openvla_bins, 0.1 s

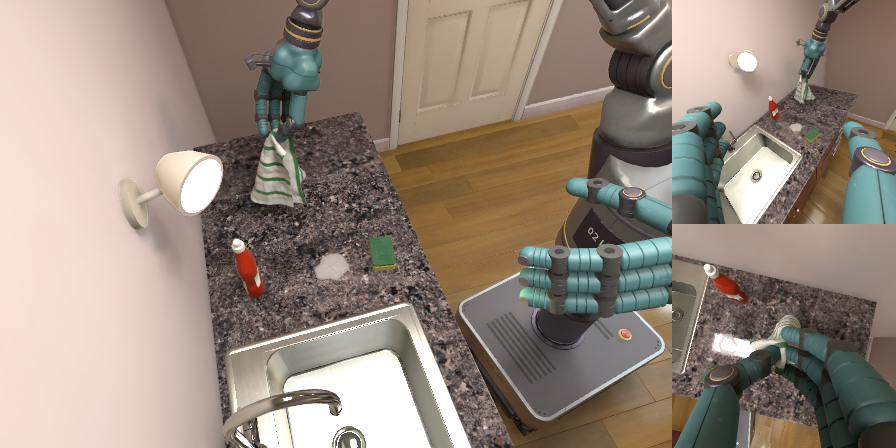R -148 -247 1151, -30 70 65, -48 -70 54, 0, tips 0 -19 233, 37 7 234, 0 9 236, -37 2 234. L 339 8 664, -78 -17 60, 57 -57 59, 202, tips 0 120 232, 37 -117 234, 0 -117 234, -37 -117 234. Camera 1098, -5 -59 -81

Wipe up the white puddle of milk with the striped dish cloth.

128 128 128 128 128 128 0 128 128 128 128 128 128 128 128 128 128 128 128 128 128 128 128 128 128 255 128 128 128 128 128 128 128 128 128 128 128 128
